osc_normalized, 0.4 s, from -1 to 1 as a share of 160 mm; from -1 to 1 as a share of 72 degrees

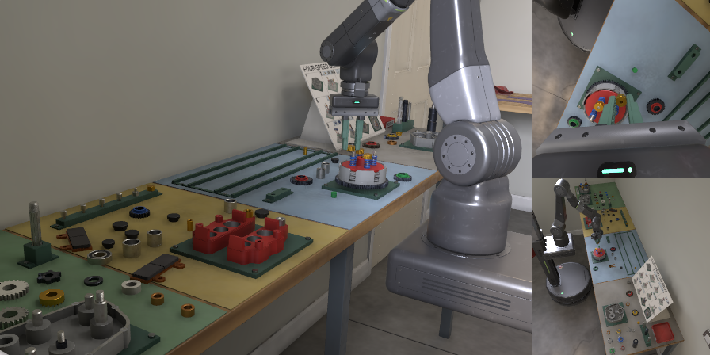R 399 -189 974, -1 1 -100, 80 60 0, 19. Base. Camera -184 1099 1283, 52 -81 -27, -84 -55 3

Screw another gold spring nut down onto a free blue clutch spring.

[0.070, -0.268, -0.020, 0.004, 0.000, 0.177, 1.00, 0.000, 0.000, 0.000]
